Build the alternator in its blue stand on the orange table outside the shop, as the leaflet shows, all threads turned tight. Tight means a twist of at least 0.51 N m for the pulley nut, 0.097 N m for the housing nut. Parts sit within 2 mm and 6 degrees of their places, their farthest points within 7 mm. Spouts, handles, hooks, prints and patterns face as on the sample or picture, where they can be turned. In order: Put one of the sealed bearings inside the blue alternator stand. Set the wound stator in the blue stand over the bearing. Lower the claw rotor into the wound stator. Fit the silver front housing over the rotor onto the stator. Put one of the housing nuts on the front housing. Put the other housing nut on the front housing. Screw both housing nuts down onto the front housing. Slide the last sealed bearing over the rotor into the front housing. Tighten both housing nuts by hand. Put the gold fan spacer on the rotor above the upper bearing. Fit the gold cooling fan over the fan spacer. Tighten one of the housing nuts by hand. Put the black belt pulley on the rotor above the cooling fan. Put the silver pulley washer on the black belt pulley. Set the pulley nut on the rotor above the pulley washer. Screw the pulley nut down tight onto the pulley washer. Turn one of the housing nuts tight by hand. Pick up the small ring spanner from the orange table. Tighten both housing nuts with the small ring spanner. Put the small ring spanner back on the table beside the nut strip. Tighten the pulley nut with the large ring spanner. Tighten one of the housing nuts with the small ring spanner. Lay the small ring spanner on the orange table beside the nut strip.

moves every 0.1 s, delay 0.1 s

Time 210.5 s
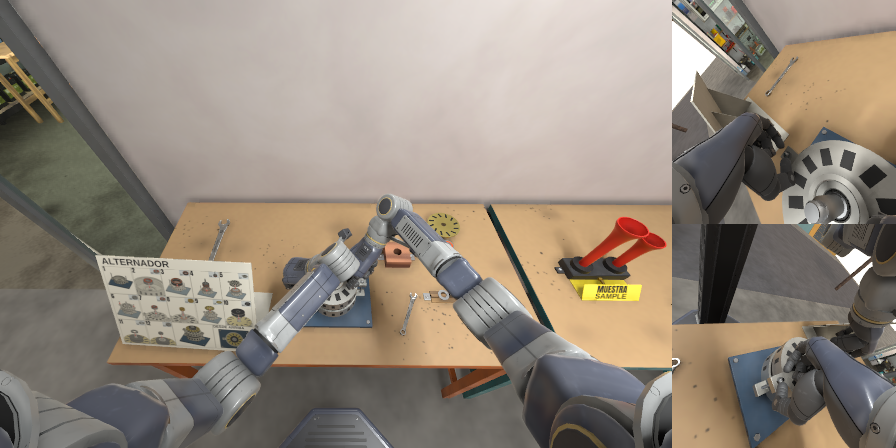C550 R518673340500600499425500434007t517531606i518563608m507543574r490540566l478539559e567612294 L478673340500600500591500458007t517468607i518437608m506457574r490460566l479461560e454630267 E500550

R501503500501500500500 L500503499500500499500
Ri500495500 Lt500497500i501506500
Ri500500501 Lt500503500i500506500
R500499498500504500500t500498499i500499499 L499500499500504500500i500506499
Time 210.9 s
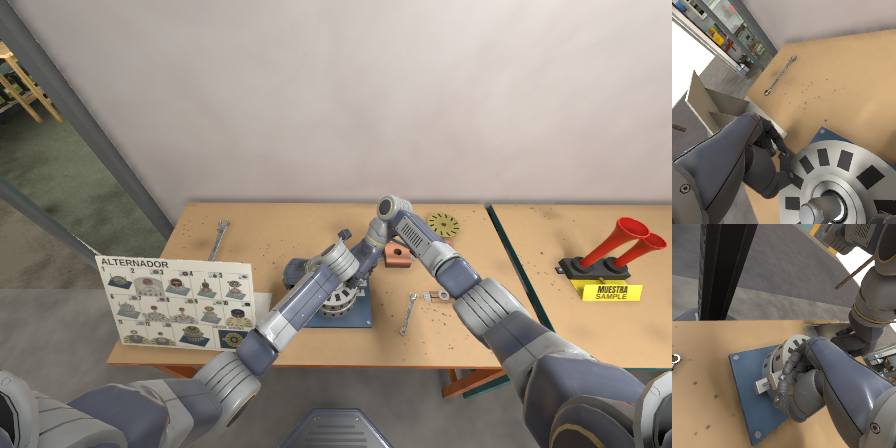C550 R518674340500600500425500434001t517535606i518558608m507543574r490540566l478539559e567613293 L478674340500600500591500458001t517465607i519442609m506457574r490460566l479461560e454630267 E500550

R500500499500524500500t501501498i501497498m500500498r500500498l501500499 L499500500500524500500t500500499i500502498l500500499
R501500499500544500500m500500497r500500497l501500498e518526462 L499500500500544500500t501496498i501503497m500500498r500500498l500500498
R502499498500553500500t501502499i501496499m500500497l500500497 L500499499500553500500t501495498m500500497r500500497l500500497
R501499498501553500500m500500497r500501498 L499499499501553500500t500494498i501505498m500500497r500500497
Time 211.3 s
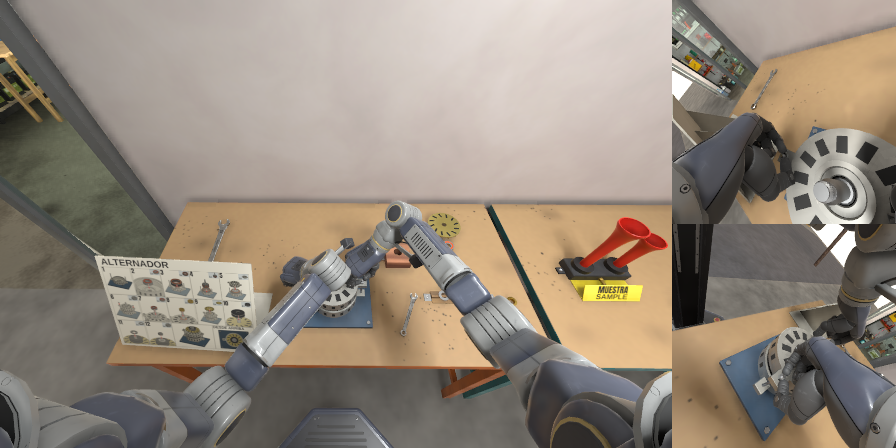C550 R519675340501600500407500463000t517535605i519557607m507543572r490540564l479539558e571619284 L478674340501600499572499431001t518467607i519445608m506456574r490460565l479461559e450633258 E500550

R501500499501549500500t500502500i500496499r500501498 L499500500501550500500t500494497i501506497m500500497r500500497l501500497
R501500499500545500500t500504499i500495498m500500498r500501498l500501499 L499500500500546500500i501508496m500500497r500500497
R501501499500543500500i501494497m500500498r500501498l501501498 L499501500500544500500t500493497m500500497l500499498
R501501499500543500500t501506498i502493496m500500498r500501498 L499500500501543499500t500493496i502509495m500500497r500499498l500499498
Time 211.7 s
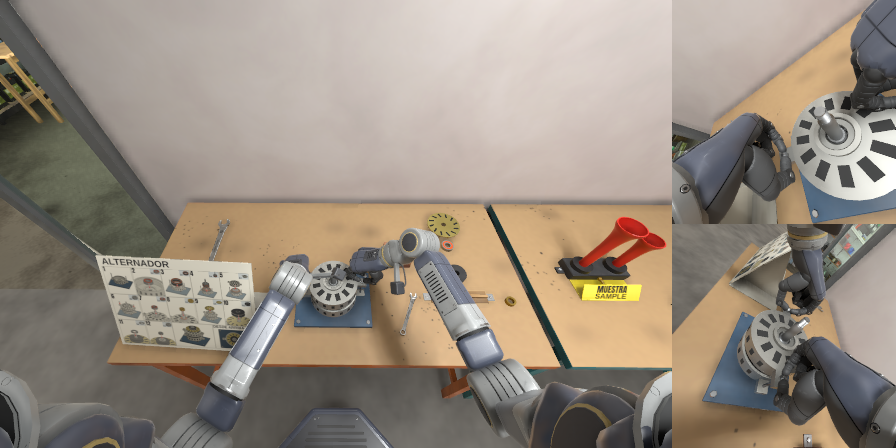C550 R519674341500600500406500535000t517535605i518557608m507544569r490541562l478540556e569630263 L478674341500600499506499400001t518466607i519444608m506456570r490460561l479461555e446635245 E500550

R501501499500543500500m500501498r500501498l500500498 L499500500501543499500t500492496m500500497r500499498
R500501499500543499500t501507498i501492496m500501498r500500498 L499500501500543500500t500491495i502510494m500500497r499499498l500499498
R499501498500544499500t500507497i500491495m500501498r500500498l500501498e482504479 L499500501500544500500e489498527
R499501498501539500500 L499500501500539499500m500499498r500499498l500499498
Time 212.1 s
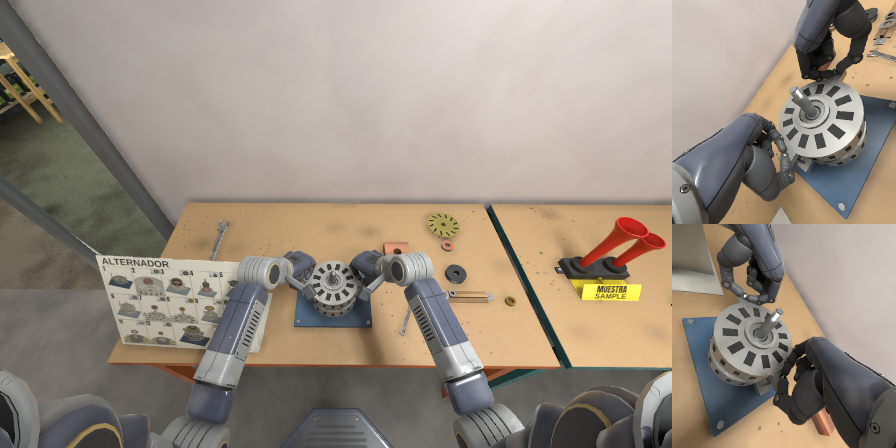C550 R519674341500600500446500584000t518535606i519556608m507544567r490542559l478540553e561634249 L478674342500600499445499416001t517466607i519444608m506456566r490459559l479460553e445635247 E500550

R499501499501522500500t501509496i502490494m500500498r499501498 L498500501500523499500
R499501499500507500500
L498500500500501500500m500499499r499499499l500499499
hold
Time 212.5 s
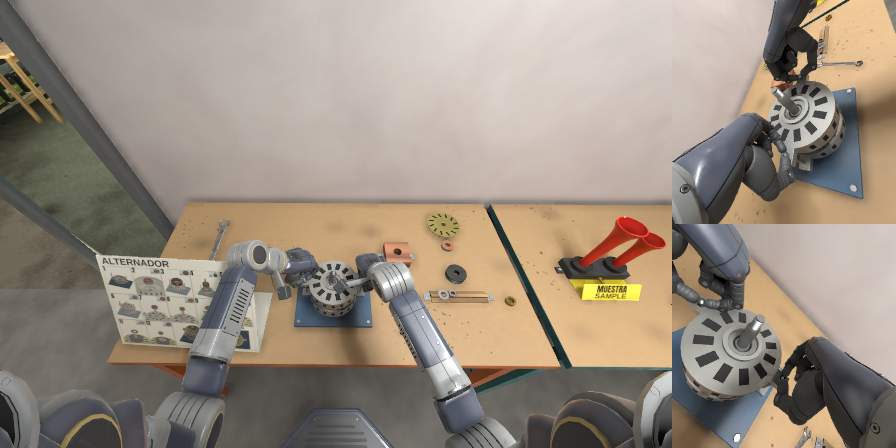C550 R520674341500600501481499598000t518535606i518556608m507545564r490543557l478541552e557635245 L479674342500600500419500442001t518466607i519445608m506455564r490458557l478459551e442633255 E500550

Rt500506497i501494496m500500499l500500499 Lt500494497i501507497r500499499
Rt500501499i500498499m500501500l500500499 Lt500499499i500502499m500501500r501500500l500501500
R499501499499500499500t500499500i500501500m500500501l500500501 Lt500501500i500499500m500501501r501501501
R498499499t500497500i500503500m500500501l500500501 L498498500t500503500i500497500
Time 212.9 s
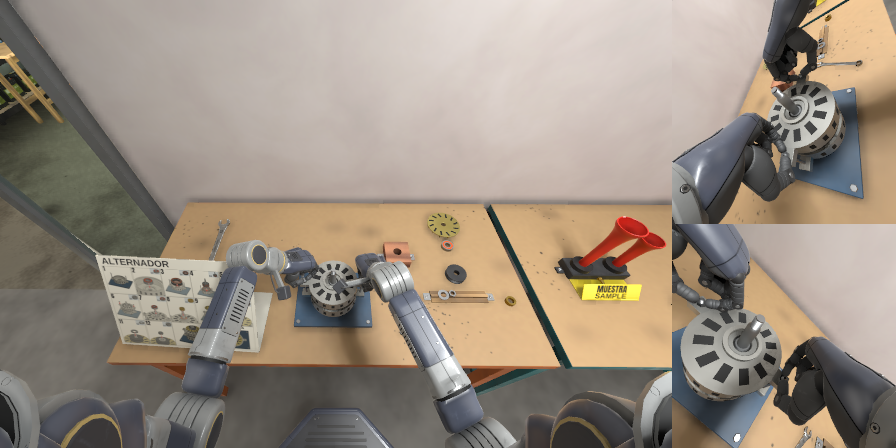C550 R520674341500600501481499598001t517535606i519556608m507545564r489543557l478541551e557635245 L479674342500600500419500442001t518466607i519445608m506455563r490457556l478459551e442634255 E500550

R498497499499494500500t500495502i499504500 L498496499500494500500t500505501i500496500
R499497499499477500500t500497500i499506500m500499501r500499501l501500501 L498496498500478500500t500504500i499495500l501500501
R500498499499462500500m500499505r500498504l500500502e511498514 L500498497500463500500t500500499i499495500m500501505r499501504l500500503
R501499499500457501500t500501500i500502500m500499507r500499504l501498503 L501499497500457500500t500498500m500501507l500501503
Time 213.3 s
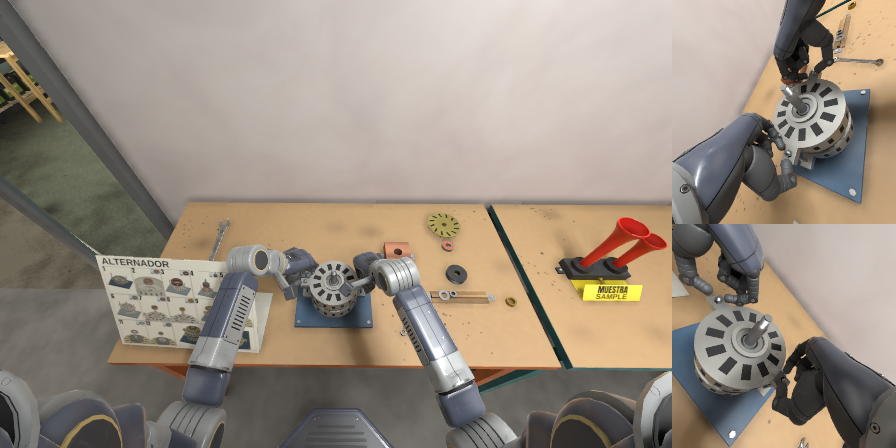C550 R519673340501600498459502591007t517531606i518562608m507544565r489542558l478541553e559635246 L478673341500600500433500425008t518471607i518440608m506456564r491458557l478459552e444634251 E500550

R502499500500457501500m499500506l500499503 L501499498500457500500m500501507l501502505
R499499500500457501500m499500504r500500502e522491535 L500500499500457501500m500500505r500500502l500500503
R499500500500457501500m500500503r500500502l500500502 L499500499500457501500m500500502r500500502l500500503
R499500500500457500500m500500502 L499499499501456500500m500499502r500500502
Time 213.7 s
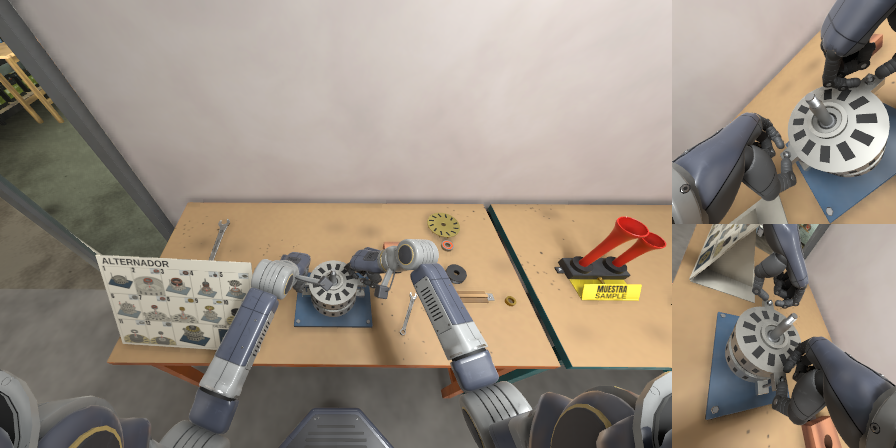C550 R519673341501600499412501548007t517531607i518563608m506543573r490541562l478540556e566632258 L478673341500600499491499400007t518469607i518437608m506457573r490459562l478460556e446635244 E500550

R498499499500454500500r500500502l501500502 L499499498501454500500r500500502
R498499498499450501500r500500502 L499499498501450500500r500500502l501500501
R498499499499447501500r500500502e502465557 L500499499500447500500m500500501r500500502l501500501
R498498499500446501500l500500501 L500499499500445500500e522488548
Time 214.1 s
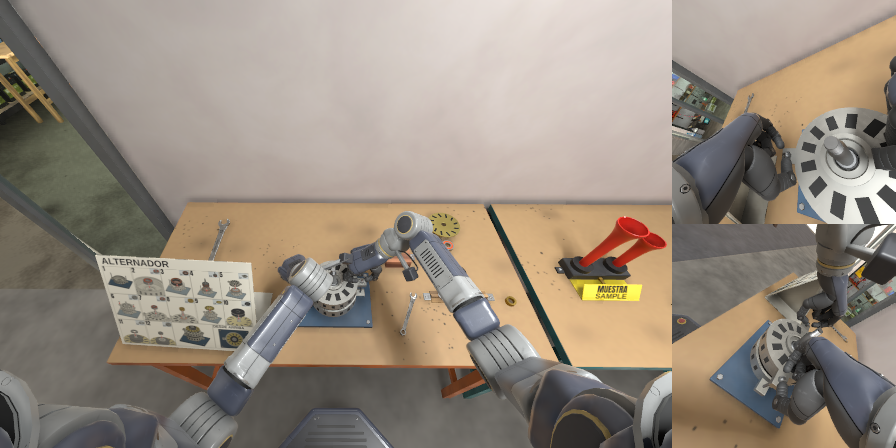C550 R518674341501600499402501479006t517532607i518563608m506543574r490541564l478540558e572623277 L478673341500600500558500419007t518469607i518437608m506456574r490459564l478460558e447634252 E500550

R499498499500456501500r500499501l500499501 L500499498500454500500r500501501l500500501
R499499498500477501500 L501499497500476500500
R499499497r500499501 Lr500500501
L499499497499499500500
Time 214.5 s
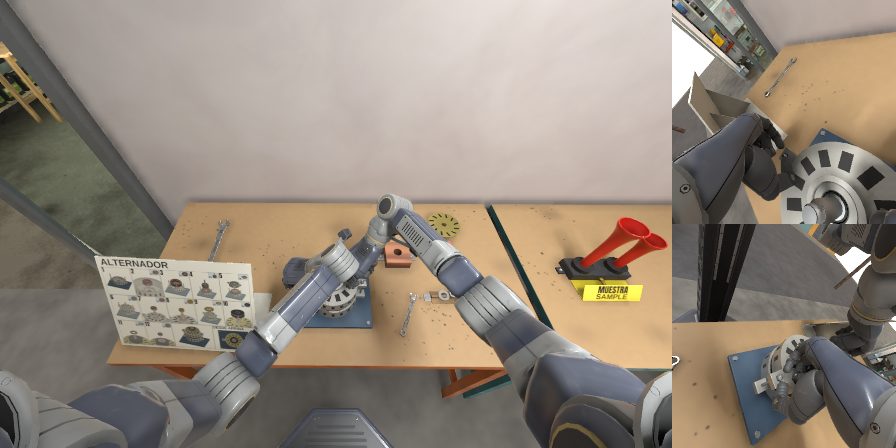C550 R518673340500600499425500434006t517532607i518563608m506543574r490540566l478539559e567612293 L478673340500600500591500458007t518469607i518437608m506456574r490460566l478460559e454630266 E500550

R500499498500500500500
hold
L500500501
R500501499t500505500i500495500 L500500500t500495500i501505500
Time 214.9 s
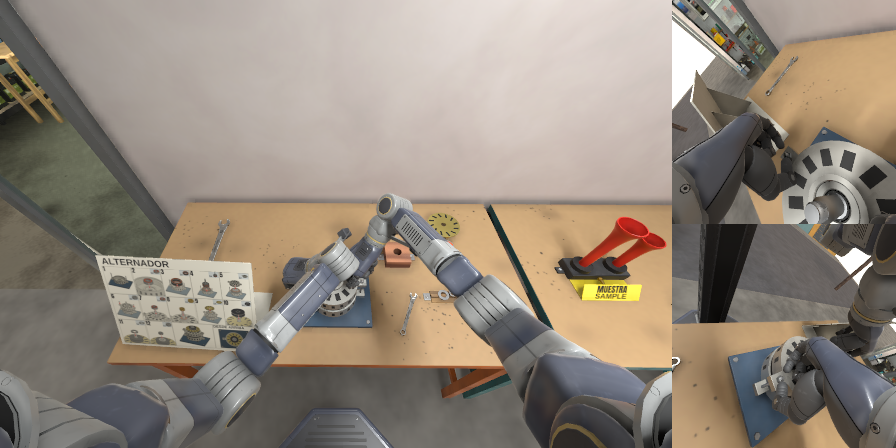C550 R518673341500600499425500434006t517532607i518563608m506543574r490540566l478539559e567612294 L478673340500600500591500459007t518469607i518437608m506456574r490460566l478460559e454630267 E500550

R500502499 L500502499
R501502498501500500500i501494500 L500503499i501505500
R500501498i501494500 L500502499t499500500i500505500
Rt500496500i500497500 Lt499504500i500505500
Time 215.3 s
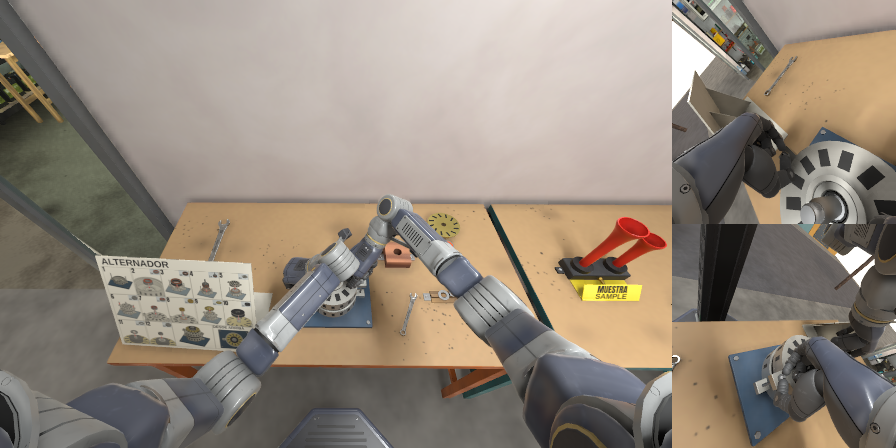C550 R518674341500600500425500434000t517536607i519558609m506543574r490540566l478539559e567612294 L478674340500600500591500459000t518464606i519442608m506456574r490460566l478460559e454630267 E500550

Rt501500498i501497497r500500499l501500500 Lt500505500i501505499
R501501500500511500500t501502498m500500498r500501498l501500498 L499501499500511500500t500501500i500502499
R502500500500533500500t501504499i501496498m500500497r500500497 L500501499500533500500t501495499i501504497m500500498r500500498l501500498
R502500499501549500500t500503499m500500497r500500497l500500498 L500501499500549500500t501491497i501507495m500500497r500500497
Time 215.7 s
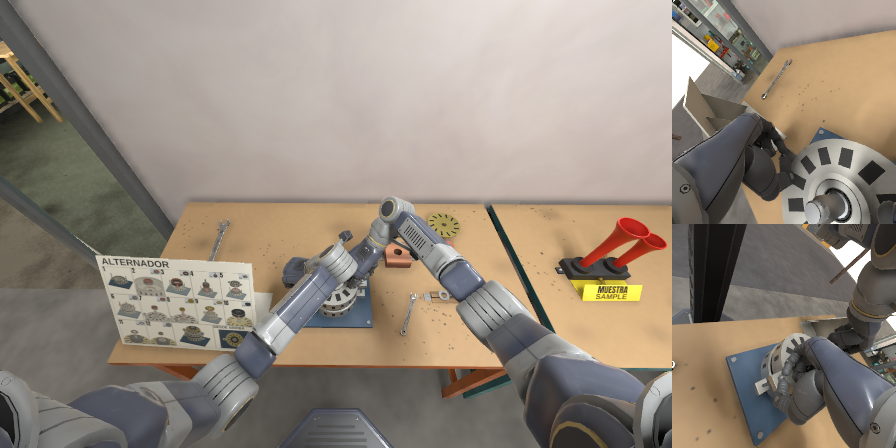C550 R519674340500600500417500444000t518535605i519557607m506544573r490540565l479539558e569613292 L478674340500600500585500447000t517466605i519446608m506456574r490460566l478460559e454631266 E500550

R502500499501554500500m500500497r500501498l500501498 L500501499500554500500i502508495m500500497r500500497l501500497
R502500499500552500500i500495498r500501498 L500501499500553500500t500492497i502510494m500500497r500500497
R501500499500548500500t501504498i500494497m500500498r500501498l500501498e494523453 L500501500500549500500m500500497r500500497l500500498
R501501499500545500500t501505498i501493496m500500498r500501498 L500502500500545500500m500500497r500500497l500500498
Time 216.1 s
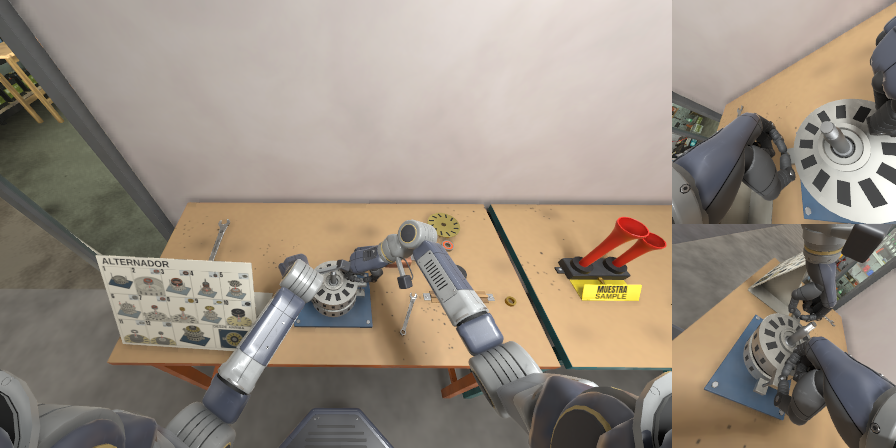C550 R519674341500600500401500517000t517535606i519556608m506544569r490541562l478540556e572626271 L478674341500600499524499403000t519464605i519445608m507456570r490460562l479460556e447634249 E500550

R501501498500543500500 L500502500501544500500m500500497r500500497l500500498
R501501498500543500500t501506497i501492496m500501498r500501498l501500499 L499501500501544499500
R500501498500543500500 L499501500500544499500m500500497r500499497l500499498
R500500498500544500500t501508497i502491495m500501498r500501498l500500498e477506473 L499502500500544500500
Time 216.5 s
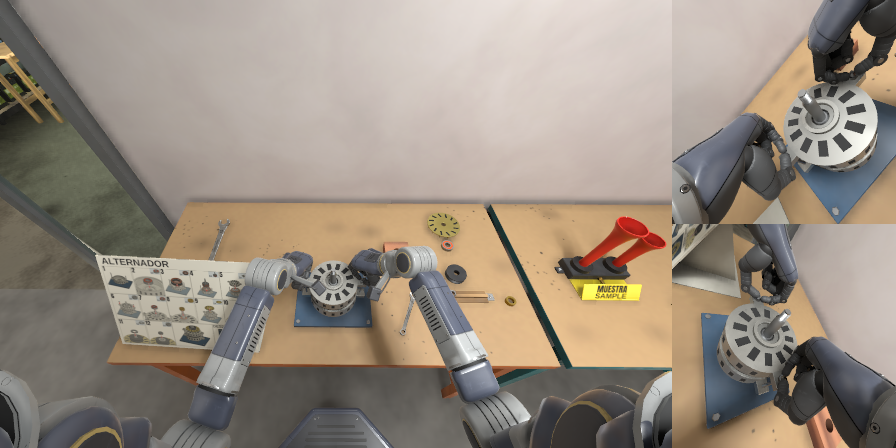C550 R519674341500600500432500574000t517535606i518556608m506544567r490542559l479541554e565633254 L478674342500600499461499408000t520464605i519445608m507456567r490460559l479460554e446635245 E500550

R499500498500544499500 L499502500501545500500m500500497l500499498
R499500498501533499500t501509496i502490494m500500498r500501498l500501498e489501490 L499501500501534499500
R499500499501515500500 L498501500500516499500t498493497m500499498r500499499l500499499
R498501499500504500500 L498501500500504500500
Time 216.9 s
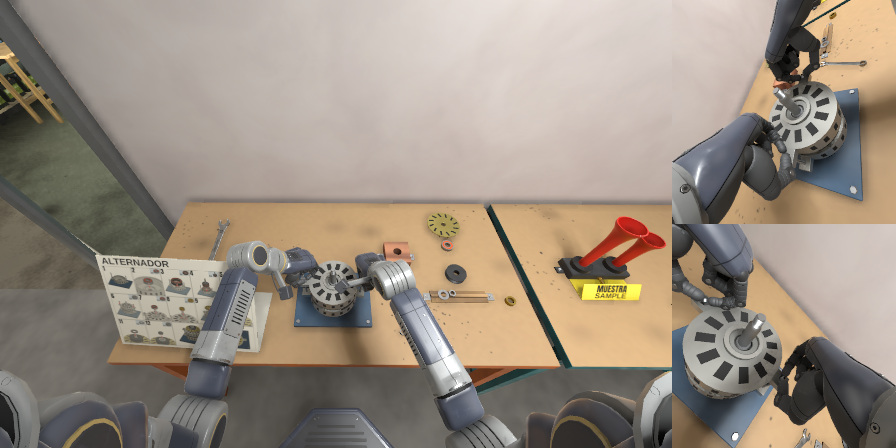C550 R520674341500600500479500598000t517535606i519556608m506545565r490543557l478541552e558635246 L479674342500600500419500441000t520464605i519445608m507456563r490459557l478459552e444634254 E500550

Rm500500498r500500499
Lr499499499
hold
R499500499500500500500 L499500499
hold
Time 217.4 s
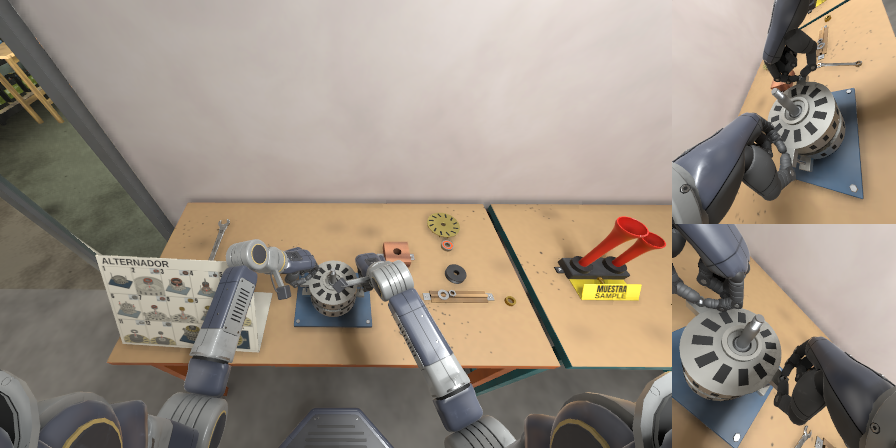C550 R520674341500600500481500598000t517535606i519556608m506545563r490543556l478542551e557635246 L479674342500600500418500442000t520464605i519445608m507455563r490458556l478458551e443634255 E500550

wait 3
R500499499 L499500499
hold
hold
Lt497493496i502510493r500499500
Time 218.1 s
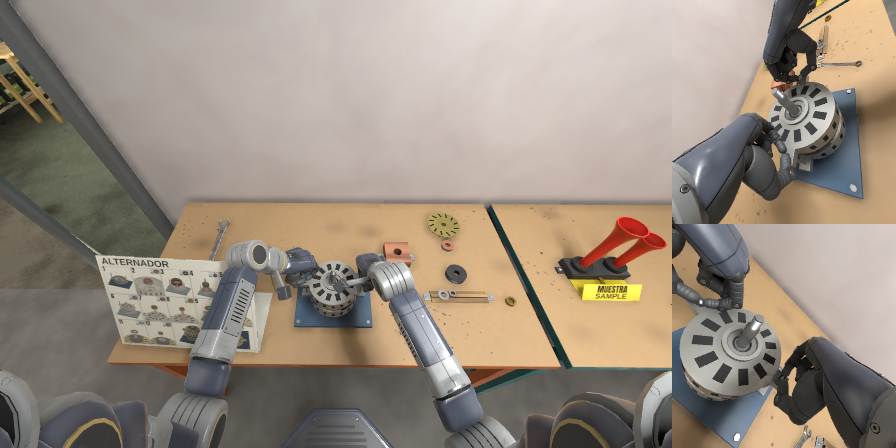C550 R520674341500600500481500598000t517535606i519556608m506545563r490543556l478542551e557635245 L479674342500600500418500442000t519464605i519445608m507455563r490458556l478458551e443634254 E500550

R499500499t501506497i501494496 Lt498496498i501507496
Rt500501500i500499500 L498501500t500499500i500501500r500501500
R498500499t500499500i500501500 Lt501501500i499499500r500501500
R498499498500500499500t500497501i500503500 L497500501t501503501i500497500
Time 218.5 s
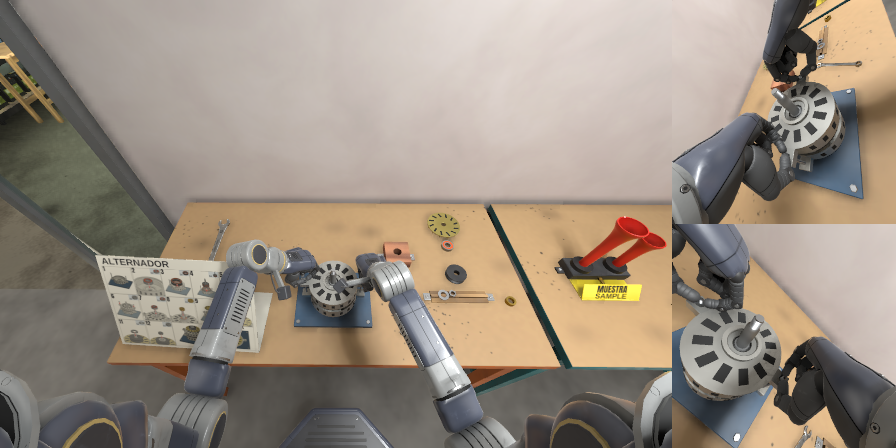C550 R520674341500600500481500598000t517535606i518556609m506545563r490543556l478542551e557635245 L479674342500600500418500442000t519464605i519445608m507455563r490458556l478458551e443634254 E500550

R498497498500493499500t500495501i499504500 L497499500500493500500t500505502i499496500
R498497499499475500500t500496500i499505500m500500501r500500501 L498498499500476500500t500506502i499493500m500500502r500500501l500501501
R500498500499461500500t500499499i499504499m500499505r500498504l500498504e512498515 L500499498500462500500t499503500m500501506r500502503l500500503
R501499500500457500500m500498507r500499504l500499503 L501499497500457500500t498500499m500502507r500501506l501502505
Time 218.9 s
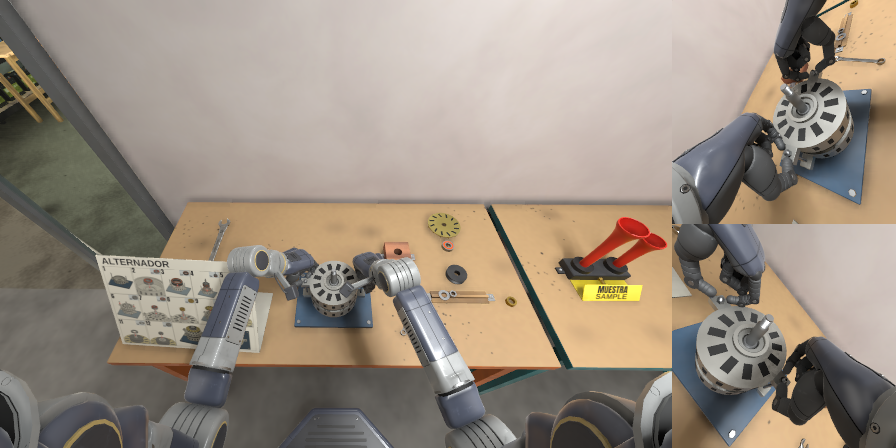C550 R519673340501600499458501591007t517530607i518561608m506545563r490543557l478542552e558635245 L478674342500600500434500425007t520469607i518439608m507455564r490458557l478459552e445634251 E500550

R502500499500457501500i500501500m500499507r500500504l501498504 L501498498501456500500m500501507r500501504l500501503
R499499500500457501500m500500506r500500504l501498503 L500499498501457501500t499499500m500500505l501502503
R499499500500457501500m500500502r500500502l501499503 L500500499500457500500m500499504r500500502l501501503
R499499500500457500500m500500502r500500502 L499499499500457500500l501501503
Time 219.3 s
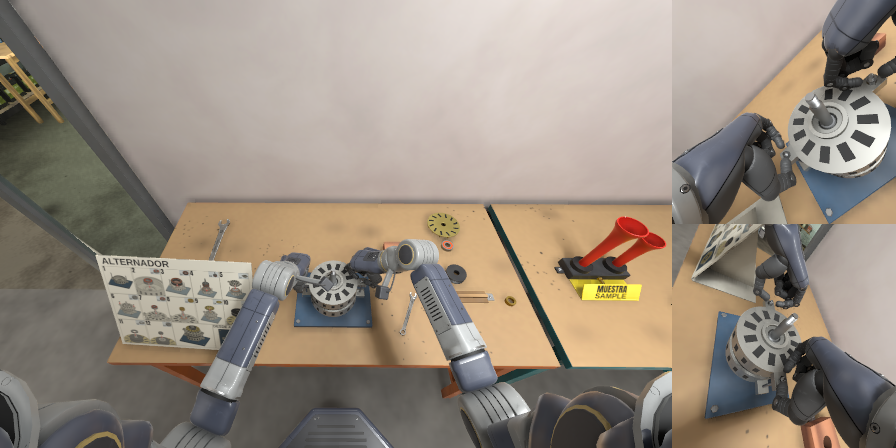C550 R519673341501600500412501547007t517531606i518563608m506543572r490542563l479539557e565632257 L478674341500600499493499400007t518469606i518437608m507457572r490460562l478461557e446635244 E500550

R498499499500454500500m500501502r500500502l500500502 L499499499501454500500r500500502
R498499498499450501500e513471555 L499499498501449500500i500501499r500500502l500500501
R499499498499447501500r500499501 L500499498500446500500r500500502l500500501
R499499499500446500500r500499501 L500499499500445500500r500500502
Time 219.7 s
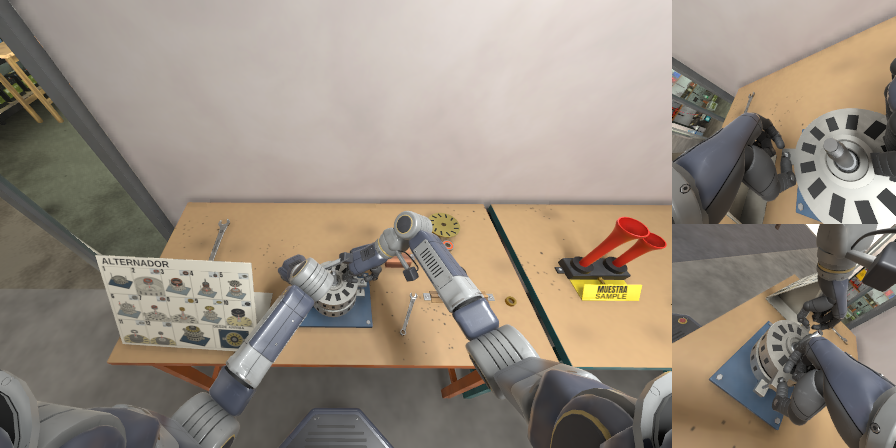C550 R519673341501600499403501478007t517531606i518563608m506544574r490542565l479538559e571623277 L478674341501600500560500420007t518469606i518437608m507456574r490460565l479461559e448634252 E500550

R498499499500457501500 L500498499500456501500
R499498499500479501500 L500498498500478501500
hold
hold
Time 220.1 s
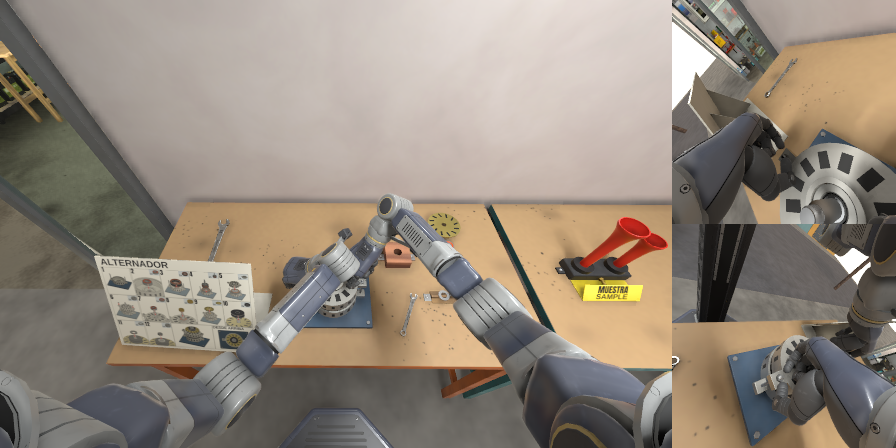C550 R518673340500600499425500434007t517531606i518563608m506544574r490541566l479538559e567612292 L478673340499600501591501458007t518469606i518437608m507456574r490460566l479461560e455630266 E500550

hold
hold
R500503500t500504501i500495500 L500502500499500499500t500496500i501504500
R500504500 L500504499t500495500
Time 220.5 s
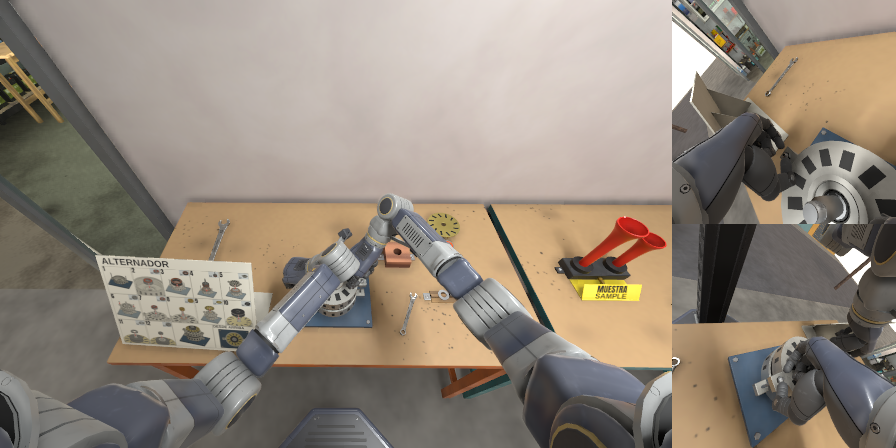C550 R518673340500600500425500434007t517531606i518563608m506544574r490541566l479538559e567613293 L478673340500600500591501458006t518468606i518438608m507456574r490460566l479461560e454630267 E500550

R500503499i501494499 Li500505500
Rt501502500i501494500 Lt500502500i500505500
Rt500502500i500499500 Li500505500
Rt501501498i501496498 L500500499t500499498i500503498
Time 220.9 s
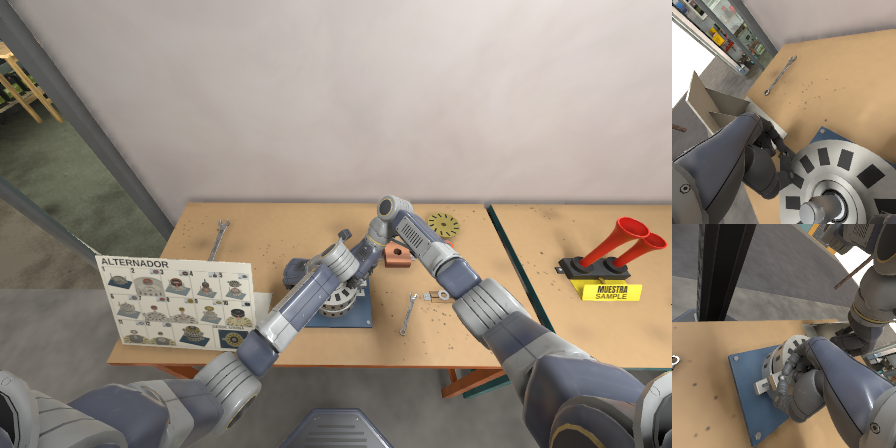C550 R518674340500600500425500434000t517535607i519556609m506544574r490541566l479538559e567613293 L478674340500600500591500458001t518466607i518443608m507456574r490460566l479461560e454630267 E500550

Rt501503496i501495496m500500498r500500498l500501499 Lt500496498m500500499r500500499l500500499
Rt501503498i501495498m500500497l500501498 Lt500496498i500503498m500500498r500500498l500499498
Rt500503499
Rt500504499i501495498r500500499 Lt501496498i501505498m500500498r500499498l501500498
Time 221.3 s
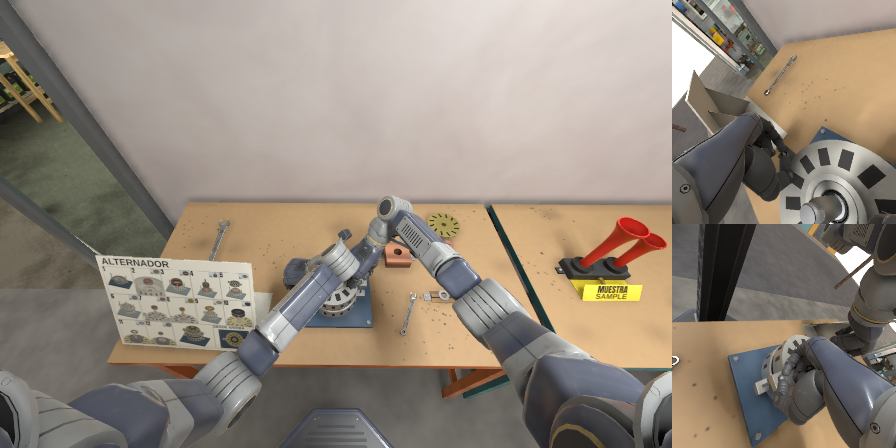C550 R518674340500600500425500434000t518535606i519556608m506544572r490541564l478539558e567613293 L478674340500600500591500458001t518466606i519444607m507456573r490460565l478461558e455630267 E500550

Rt500505498i501494497m500500499r500500499 Lt500495498i501506497m500500498r500499498
Rt500506498i501493496l501500499 Li501507497l500500499
Lt501493497m500500498r500500499
Rt500507497i501492495m500500499r500500499
Lt501492496i502508495r500500499l500500499
Rt501508496i502490494m500500498r500501498l500501499
Lt501491496i502510495m500500499r500500499
R500500499501504500500 L500500500500504500500
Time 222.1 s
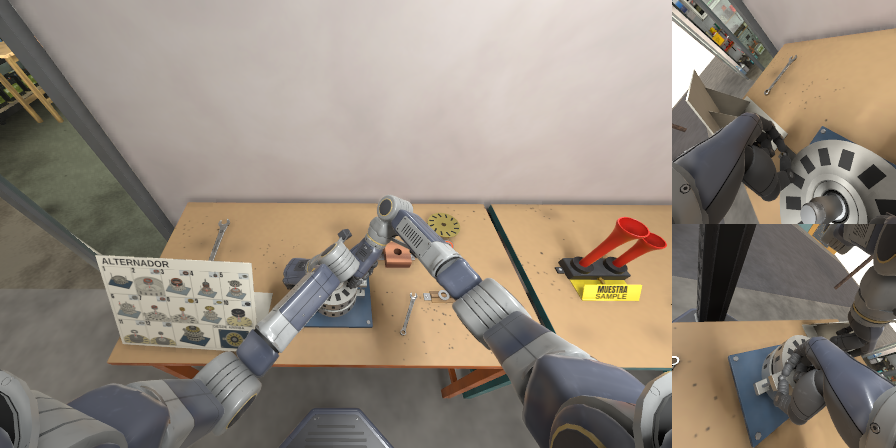C550 R518674340500600500425500434000t517535606i518556608m507544569r490541561l479540556e567613293 L478674340500600500591500458001t518466606i519444608m507456569r490459562l478460556e455630267 E500550

R501500499501523500500t501510495i502489493l500500499 L500500500500524499500t500490495i501511494r500499499l501499499
R501500500500540500500 L500501500500541499500t501489494m500500499
R501500500500531500500t502511495i503487492m500500499r499500499e511517474 L500500499500531500500
R500500499500512500500 L500500499501513501500t500487493i502512492r500500499l500500499
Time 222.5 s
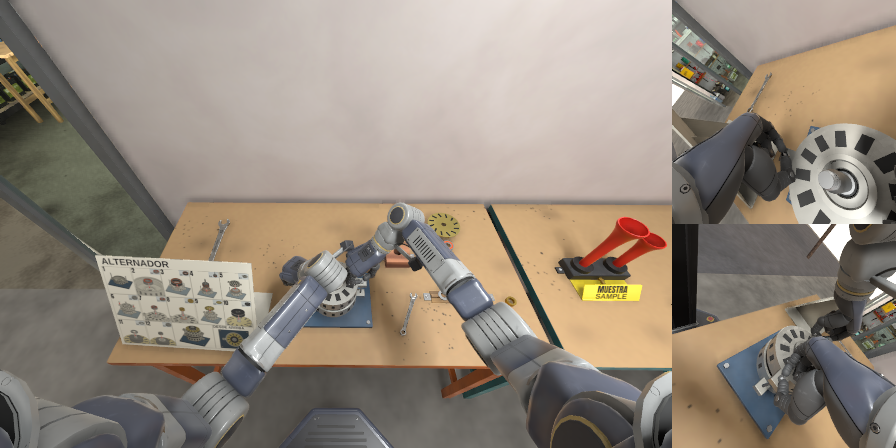C550 R518674341500600500406500466000t517535606i518556608m507544568r490541561l479540555e570619285 L478674340501600499570499428001t519466607i518444608m507456568r490458561l479460555e450633259 E500550

R500500499t502512494i503486491m500500499
Lt500486492i501514491m500500499r500500499
Rt501514493i503486490m500500499r500500499l500500499 Lt501485492
R501500498500505500500 L499500499500505500500t503484491i499514491m500500499r500500499
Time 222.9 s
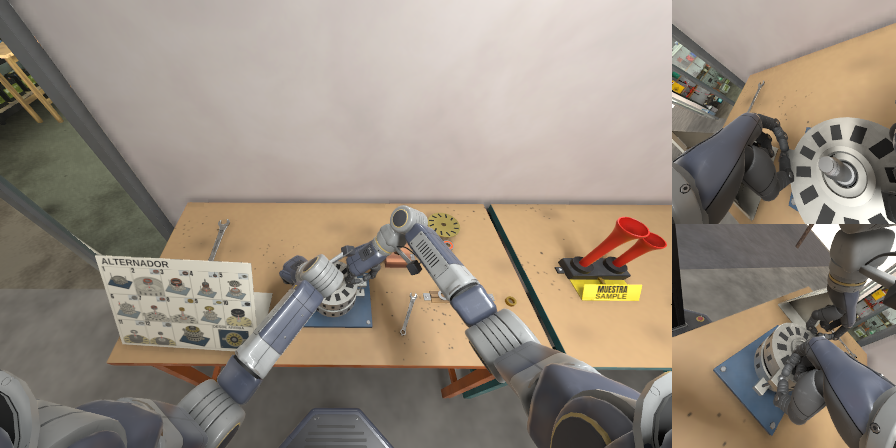C550 R518674341500600500405500470000t518535606i519556609m507544567r490541560l478540555e572620282 L478674341501600500565500424000t516465606i522445608m507456567r490459560l479460554e449633256 E500550

R501501498500525500500i503484489m500500499 L498501498499524500500
R502501498500540500500t502515492i503483488r500501499 L497501498499539500500t505483490i502516489m500500499l500499499
R501500498501530500500 L497501498500529500500
L497501498501511500500t503482489i504517488r499499499
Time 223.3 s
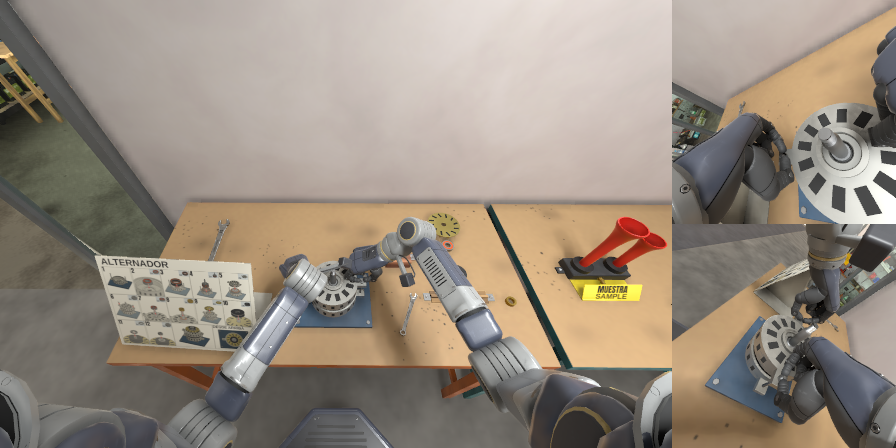C550 R519674341500600500400500508000t517536606i519556609m507544566r490542559l478540554e572626273 L478674341501600499534499406000t518465607i519444609m507456566r490459559l478459553e447634250 E500550

R500501498500502500500t503516490i504482486m500500499r500500499l501501499
hold
Rt503518490i504481486m500500499 Lt502480488i504518487m500500499r500500499l500500499
R500501498500504500500 L497501499500504500500
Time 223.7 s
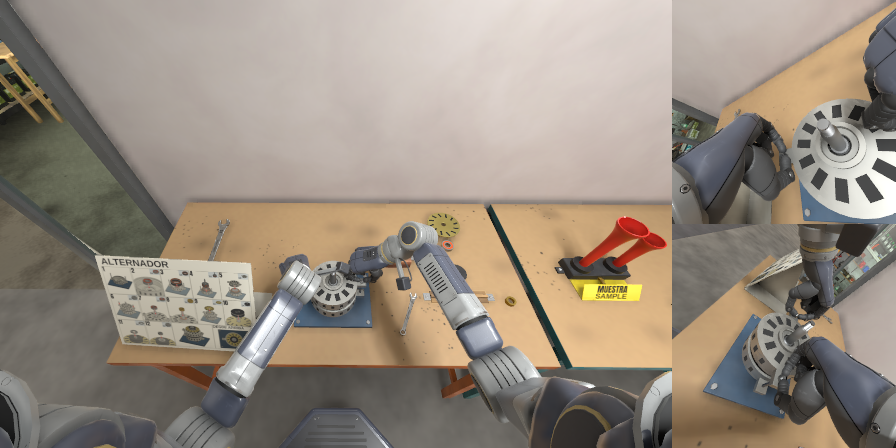C550 R518674341500600500401500512000t517536606i518556609m507544565r490542558l479541553e571627269 L478674341501600500529499404000t518465607i519444609m507456566r490458558l478459553e446635247 E500550

R500501498500519500500t503519489i505480484m500501499r500501499l500500499 L497502498499519500500t502479487i504519486m500500498
R501501498500535500500 L498502499499535500500t502479486i504520485r500499499
R501501498500533500500 L497502499500532500500
R500501498500517500500t503520488i505478483m500500499r500500499 L497502499501517500500t501478485i505521484m500499499l501500499
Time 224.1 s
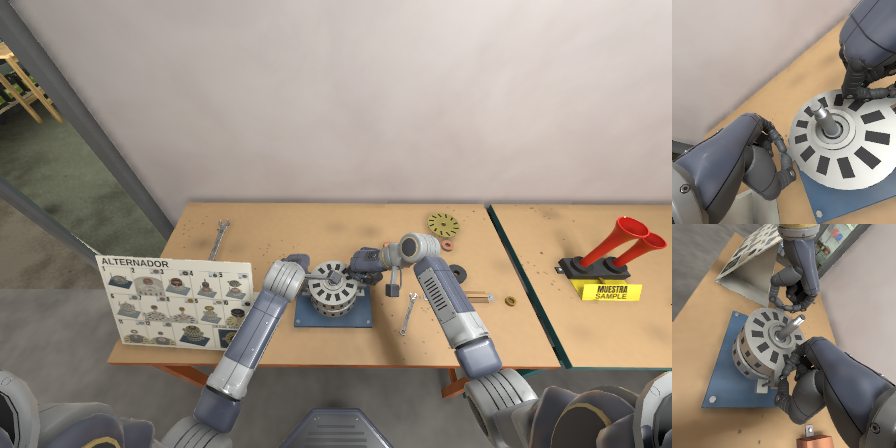C550 R519674341500600500410500544000t517536606i518556609m507545564r490543557l478541552e568631262 L478674341501600499496499400000t521465607i519444609m507456564r490457557l478459552e446635245 E500550

Rt504521487i505478482
hold
hold
R500501498500503500500 L498502498500503500500
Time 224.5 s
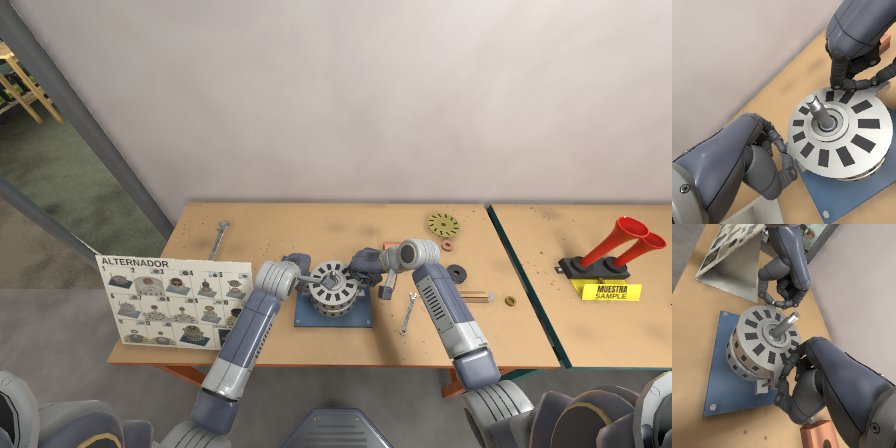C550 R519674341500600500414500551000t516536606i519556609m507545564r490543557l478541552e566632258 L478674341501600500488500401000t522465607i518444609m507455563r490457557l479459551e446635243 E500550

R500502497500518499500 L498503499500518500500
R500502497500534499500 L498503499500534500500
R500502497500534500500 L498503499500533500500
R500502498500519501500t507521487i505477481m500500499r500501499l500501499 L498502499500518500500t496478485i505522483r500500499l500499500
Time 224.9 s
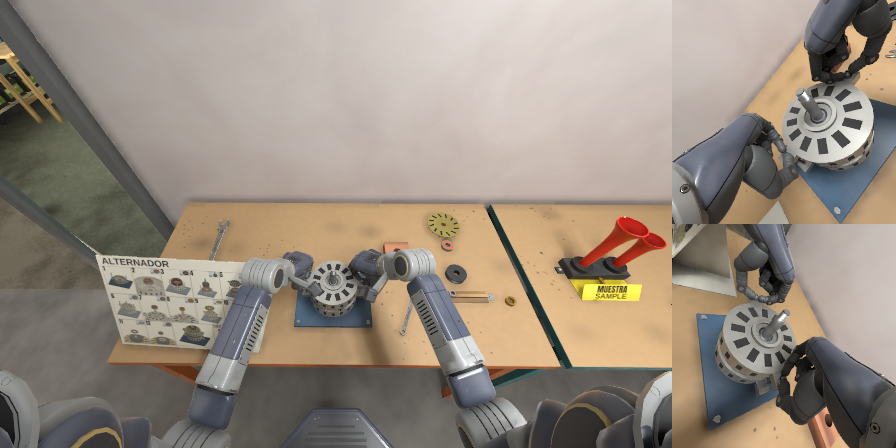C550 R519674341501600500435500576000t514536607i519557609m507545564r490543557l478541552e563634252 L478674342501600500457500410000t524464606i518444609m507455563r490457557l479459551e446635245 E500550

hold
hold
hold
hold
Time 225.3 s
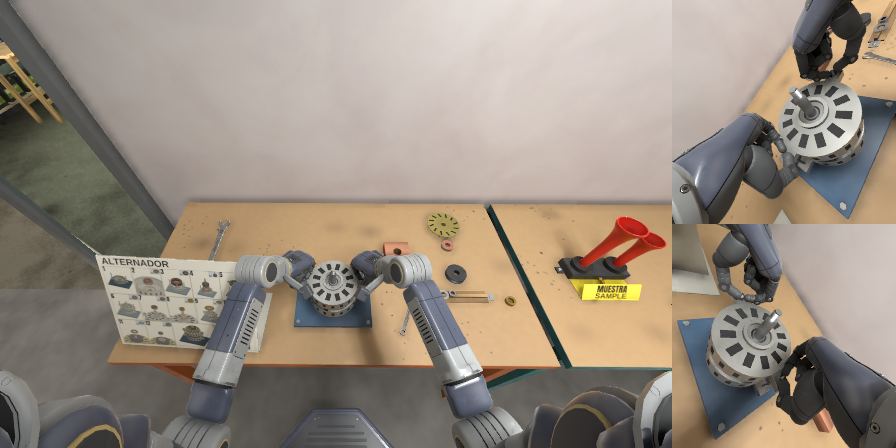C550 R519674341500600501443499582000t515535607i519556609m507545563r490543556l478542551e561634249 L478674342501600500449500414000t524464607i519444609m507455563r490457556l478458551e446635246 E500550

hold
Lt494479485i505522482
R499500499500500500500 L499500499500500500500
hold
R499500499t507522486
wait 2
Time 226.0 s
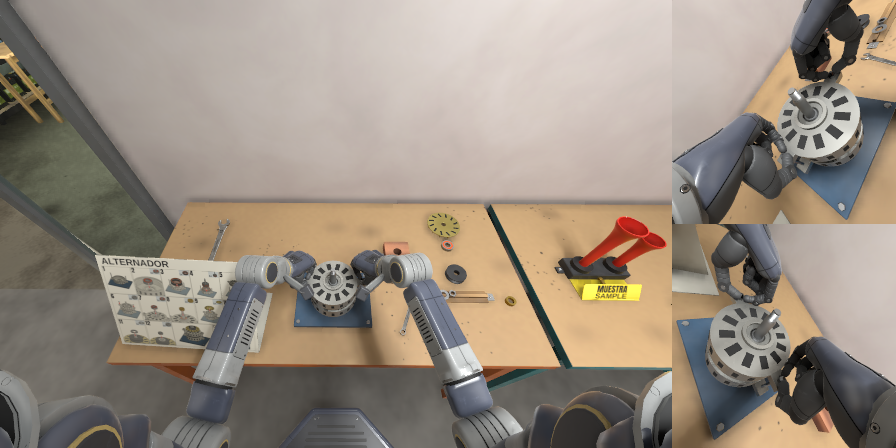C550 R519674341500600501443499582000t515535607i519556608m507545563r490543556l478542551e561634249 L479674341501600499448500414000t521463606i519446608m507455563r490457556l478458551e446635246 E500550

R499500498 Lt500482488i505521484
L494499500i504519486
Lt501483488
Rt505518489i504483487 Li505518486
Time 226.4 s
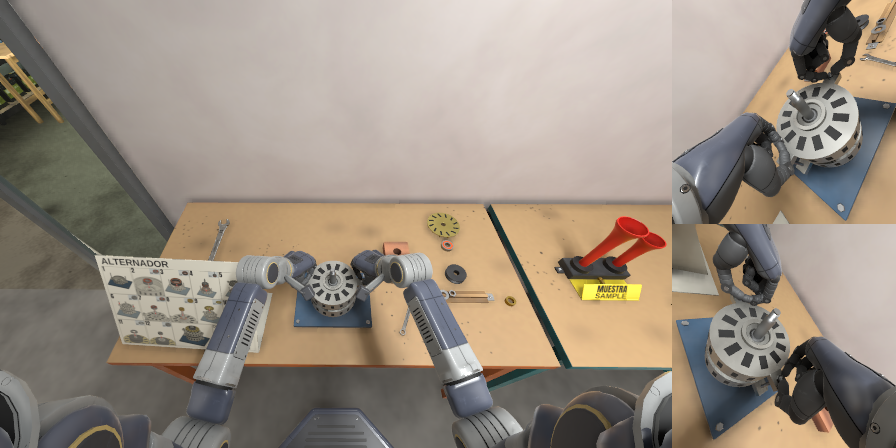C550 R519674341500600501443499582000t516535607i519556608m507545563r490543556l478542551e560634249 L479674341501600500449500414000t521458605i519449607m507455563r490457556l478458551e446635246 E500550

R498502497t502506497i501494496 L494502501t500490492i503511491m500501502r500501502l501501501
R498503496499500499500t500499500i500501500 L493503501500500500500t498503499i500496498m499502507r500503504l501501503
Rt500498500i500502500 L493503500t497513502i498485501m499501509r500502508l501503506
Rt500495501i500503500 Lt497515503i498485502m500500507r500501507l501502506
Rt500494500i500504500 Lt496516505m500500505l500501504
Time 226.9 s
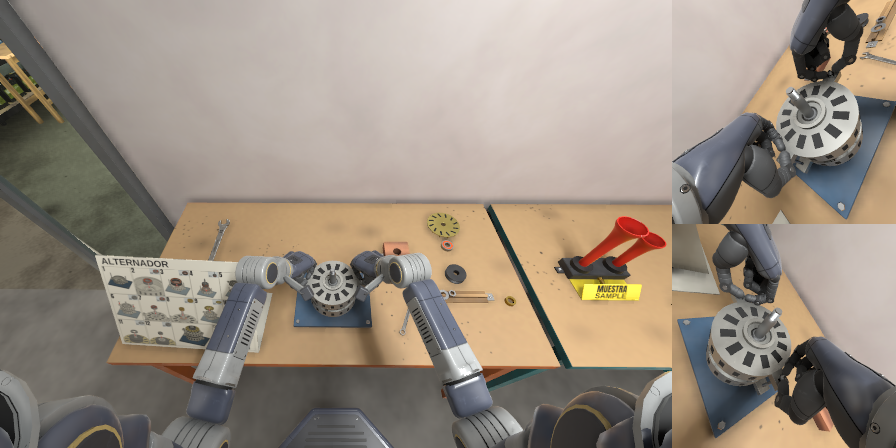C550 R519674341500600500443500582002t516534607i518558608m507545563r490543556l478542551e560634249 L478674341501600500448500414001t521463603i518439607m506457571r490460563l479460556e446635246 E500550

R499499499t501495500i499508500m500499505r500498503l500498503 L497500500t497510503m500500502r500500502
R501490500t501496500i498508500m500499506r500499503l500499503 L499490500t499501500i500500501m500500501l500500502
R503481501t501499500m500500506r500498506l501498505 L499480500t500498499r500500501l500500501
R505478502t501501499i500500499m500500506r500499504l501499503 L496479502t500497499i500501500
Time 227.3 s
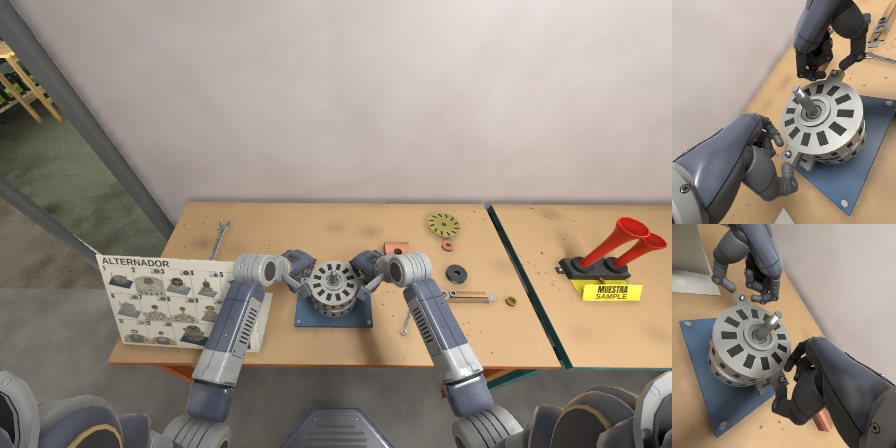C550 R520672341500600500443501582012t517528607i517566608m507544568r490542559l478541553e561634249 L478672342501600500449500414014t517474607i517433608m506457574r490460566l479461559e446635246 E500550

R506482503i500498500m499500505 L494483503t500498500
R504490502r500500502l500500502 L496490502i500501500
Rm500500502 L498496500i500501500
Rr500500502l500500502 Lt500499500i500501500
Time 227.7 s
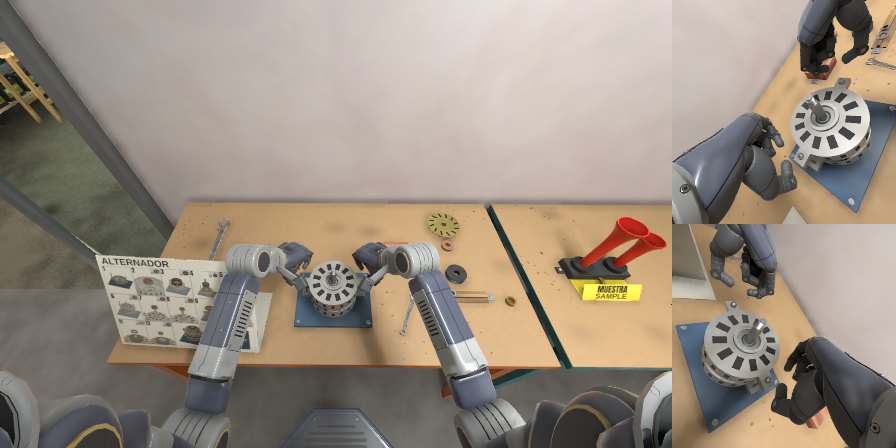C550 R521666342500600500443501582010t517529606i517565608m506544573r490541563l478540557e562634251 L476666343501600500449500414011t517472606i517434608m506457574r490460566l479461559e446634249 E500550

Rr500500502l500500502
R500499499
Rr500499501l501500501
Rr500499501
L500499498
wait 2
